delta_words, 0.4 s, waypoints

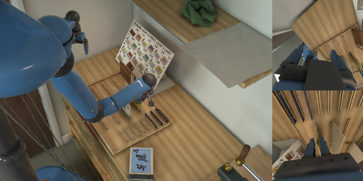R 34 1223 1121, -17 94 30, -84 2 -55, 20. L -330 1110 1406, 0 100 0, 98 0 -21, 94. Base. Camera 2136, 1 72 70, 100 -1 0

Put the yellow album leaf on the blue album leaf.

R left 5 down 31 away 10 tipaway 0
